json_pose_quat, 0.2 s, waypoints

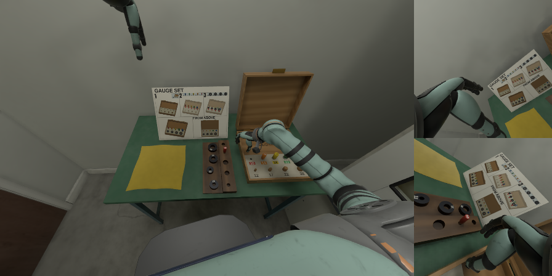R 433 -295 111, -1 0 -100, 92 38 -1, 53, tips 13 6 104, 18 72 105, 3 72 105. L 488 42 543, 0 0 -100, -100 0 0, 81, tips 13 10 103, 18 -89 104, 3 -90 105. Base. Head -14 49. Camera 77 -21 657, 63 -16 -76, -25 -97 0
{"right": {"position": [0.433, -0.295, 0.111], "rotation": [0.001, -0.555, -0.832, 0.003], "gripper": 0.053, "thumb": [0.013, 0.006, 0.104], "index": [0.018, 0.072, 0.105], "middle": [0.003, 0.072, 0.105]}, "left": {"position": [0.488, 0.042, 0.543], "rotation": [0.000, 0.707, -0.707, -0.002], "gripper": 0.081, "thumb": [0.013, 0.010, 0.103], "index": [0.018, -0.089, 0.104], "middle": [0.003, -0.090, 0.105]}, "base": [0.000, 0.000, 0.000], "head": [-0.248, 0.851]}

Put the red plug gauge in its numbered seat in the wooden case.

{"right": {"position": [0.453, -0.251, 0.105], "rotation": [0.000, -0.555, -0.832, 0.001], "gripper": 0.054, "middle": [0.004, 0.072, 0.105]}, "left": {"position": [0.487, 0.041, 0.544], "rotation": [0.000, 0.707, -0.707, -0.001]}}
